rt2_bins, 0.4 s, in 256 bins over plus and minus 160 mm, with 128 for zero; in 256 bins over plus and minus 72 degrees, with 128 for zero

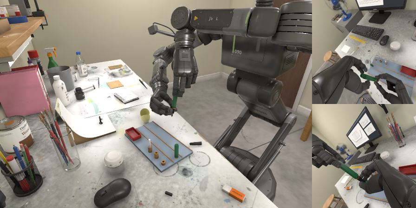R 508 -8 141, -8 97 -22, 100 9 3, 6, tips 15 35 125, 23 57 125, 6 56 125, -10 43 56, -22 42 51. L 508 18 235, -4 -21 -98, -54 -82 20, 28, tips 15 -25 124, 24 -68 125, 7 -68 125, -10 -41 66, -21 -39 59. Base. Camera 898 478 511, -48 -73 -48, -82 57 -4

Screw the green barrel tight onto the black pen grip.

0 128 128 128 128 128 128 255 129 128 127 128 128 128 128 128 128 128 128 128 128 128 128 129 127 129 132 138 177 179 128 128 128 128 128 128 128 128 128 128 128 128 128 128 128 128 128 128
